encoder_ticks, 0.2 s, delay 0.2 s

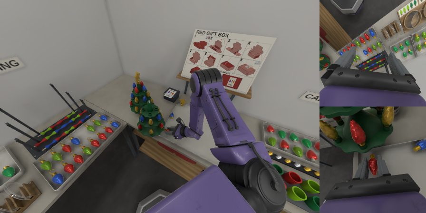R joints 114 16 -15 120 148 -75 20, 453 -281 39, 68 43 -59, 53 -85 0, 28. L joints 168 44 16 89 -10 -110 34, 476 401 424, 0 0 -100, 21 98 -1, 94. Torso joints 754. Base. Head -28 46. Camera 122 -37 711, 61 -33 -72, -47 -88 0
3345,2231,1877,3411,3736,1194,2276,28,3958,2550,2230,3059,1936,801,2433,94,754,0,0,2048,1731,2571

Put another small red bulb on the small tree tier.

3541,2231,1643,3500,3514,1080,2389,23,3958,2549,2230,3057,1938,799,2433,94,753,0,0,2048,1731,2570
